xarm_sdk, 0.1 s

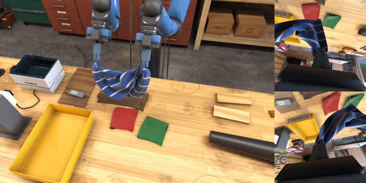R 573 -166 1232, 61 -7 -79, 10 100 -1, 2. L 592 46 1233, 61 -6 -79, 9 100 -1, 2. Camera 1181 131 1799, -61 -13 -78, -16 99 -4
right.set_servo_cartesian([572.8, -166.1, 1232.2, -179.5, 37.7, 174.6])
right.set_gripper_position(21)
left.set_servo_cartesian([592.3, 45.9, 1232.8, -179.6, 37.9, 174.8])
left.set_gripper_position(20)

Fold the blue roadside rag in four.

right.set_servo_cartesian([572.5, -166.0, 1232.4, -179.5, 37.7, 174.7])
right.set_gripper_position(0)
left.set_servo_cartesian([592.0, 46.0, 1233.1, -179.6, 38.0, 174.9])
left.set_gripper_position(0)
